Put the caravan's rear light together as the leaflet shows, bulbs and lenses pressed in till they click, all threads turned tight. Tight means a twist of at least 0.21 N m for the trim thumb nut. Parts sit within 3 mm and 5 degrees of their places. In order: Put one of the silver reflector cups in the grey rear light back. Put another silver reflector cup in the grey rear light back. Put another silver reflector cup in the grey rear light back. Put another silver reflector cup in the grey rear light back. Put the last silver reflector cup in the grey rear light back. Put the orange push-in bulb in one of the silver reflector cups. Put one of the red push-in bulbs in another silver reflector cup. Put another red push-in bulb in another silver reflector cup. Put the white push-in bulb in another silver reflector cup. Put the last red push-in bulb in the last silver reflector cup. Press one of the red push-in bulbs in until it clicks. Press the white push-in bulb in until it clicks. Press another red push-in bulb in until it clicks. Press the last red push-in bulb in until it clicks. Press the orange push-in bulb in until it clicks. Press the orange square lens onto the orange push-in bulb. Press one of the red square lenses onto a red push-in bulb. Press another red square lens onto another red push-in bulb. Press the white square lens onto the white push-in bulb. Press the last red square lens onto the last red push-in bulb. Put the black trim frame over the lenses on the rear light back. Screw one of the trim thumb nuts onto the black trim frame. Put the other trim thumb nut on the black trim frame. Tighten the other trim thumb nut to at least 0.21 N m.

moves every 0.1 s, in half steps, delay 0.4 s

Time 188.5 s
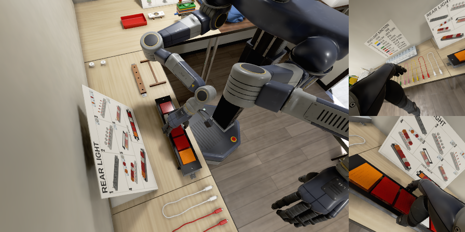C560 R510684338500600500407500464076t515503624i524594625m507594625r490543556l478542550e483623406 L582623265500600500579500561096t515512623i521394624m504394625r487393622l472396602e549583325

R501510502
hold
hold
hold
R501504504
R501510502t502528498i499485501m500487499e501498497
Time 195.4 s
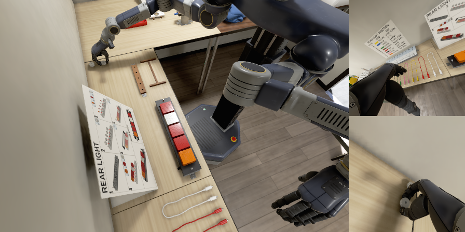C560 R400693454500600500403500474022t515527625i524563626m507565626r490540566l479539559e493620493 L582623265500600500579500561096t515512623i521394624m504394625r487393622l472396602e548583325

Rr500500497l500500498e497496499
Rr500500497l500500498
hold
R502494499r500501497l500501498
R504478499
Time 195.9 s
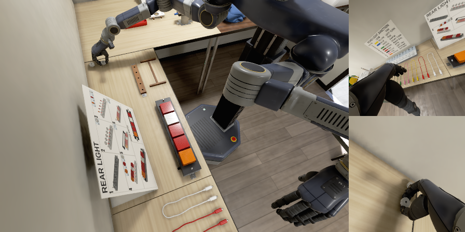C560 R400694454500600500403500474020t515529625i524563626m506565626r490540562l479540556e493620493 L582623265500600500579500561096t515512623i521394624m504394625r487393622l472396602e548583325

R507454495
R517432483r500501498l500501499e502454510
R532424465e504442511
R546432447t501517495i498492497m499490496r500501499l500501499e506446511
R557448430t501518494i498491497r499502499e507452506
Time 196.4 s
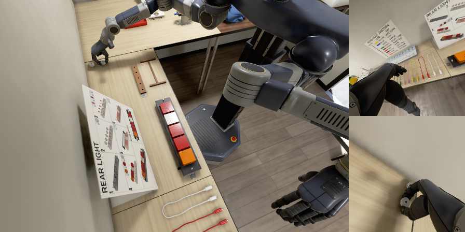C560 R400693454500600500403500474020t515529625i524563626m506565626r490540558l479540553e493619493 L582623265500600500579500561096t515512623i521394624m504394625r487393622l472396602e549583325

R563468423500492500500e499464498
R566480418500484500500m500490496e499478498
R568490418500484500500e493486492
R568496418500488500500e486490486
R568498418499490498500e483494483
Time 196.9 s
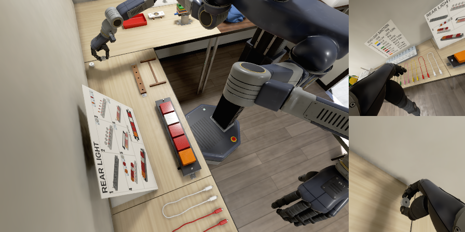C560 R409675442500600500403500474019t515529625i524563625m506565626r490542556l478542551e495605497 L582623265500600500579500561096t515512623i521394624m504394625r487393622l472396602e549584325

R567498416499490498500e476498475
R568498418500490500500e475500473
R570498417500490500500e470506466
R570500417499492498500e468506459
R568498418499492498500e463506452
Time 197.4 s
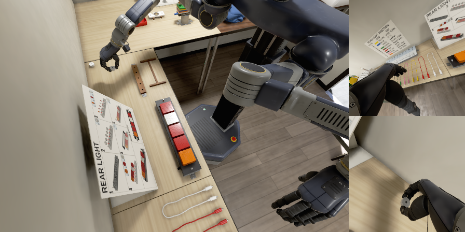C560 R425672422499600500407500463019t515529624i524563625m506565626r490543556l478542551e493601494 L582623265500600500579500561096t515512623i521394624m504394625r487393622l472396602e549583325

R566498418500490500500e463508445
R566498418498490501500e464510437
R568502419500490500500e464514432
R568496418500490500500e465512423
R568498418500492500500e467508416
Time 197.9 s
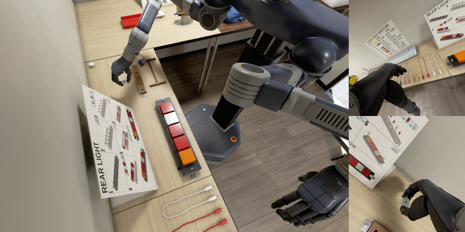C560 R443673399500600500410500456019t515529624i524563625m506565626r490543556l478542551e485602484 L582623265500600500579500561096t515512623i521394624m504394625r487393622l472396602e549584325

R568500419500492500500e472508412
R568500418500490500500e478512410
R568500418500490500500e484516406
R568498418500492500500e490510403
R568498419498492501500e498508401
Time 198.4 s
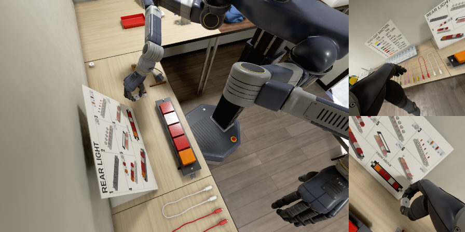C560 R463672374500600500415500447019t515529624i524563625m506565626r490543556l478542551e475604465 L582623265500600500579500561096t515512623i521394624m504394625r487393622l472396602e549583325

R566498420498492501500e505506402
R566498420500490500500e513508402
R566498418500490500500e520508403
R566498418500490500500e527508405
R566498420498492501500e534510408
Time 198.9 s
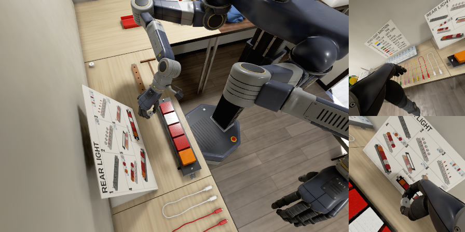C560 R481672351500600500420500440019t515529624i524563625m506565626r490543556l478542551e472607439 L582623265500600500579500561096t515512623i521394624m504394625r487393622l472396602e549583325

R566498420498492501500e537510416
R566500420498490501500e544508418
R567502422500488500500e547508425
R563502423500486500500e551508430
R560504427498486501500e552510438
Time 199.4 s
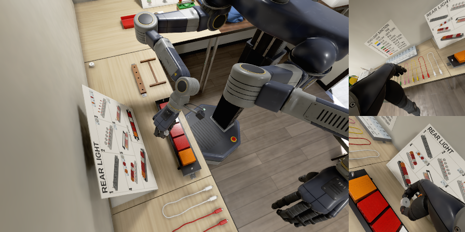C560 R499672328500600500425500433019t515529624i524563625m506565626r490543556l478542551e478609412 L582623265500600500579500561096t515512623i521394624m504394625r487393622l472396602e549584325

R556508432e554512444
R551514441e557512447
R539522456
R524526472
R510516488
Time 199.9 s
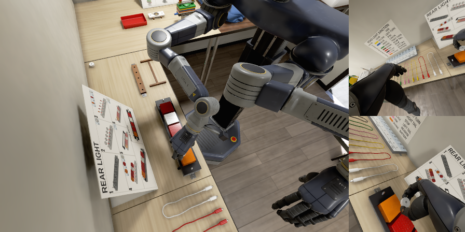C560 R517673306500600500434500425019t515529624i524563625m506565626r490543556l478542551e492611391 L582623265500600500579500561096t515512623i521394624m504394625r487393622l472396602e549583325

R504506499
hold
hold
R501496502500498500500
hold
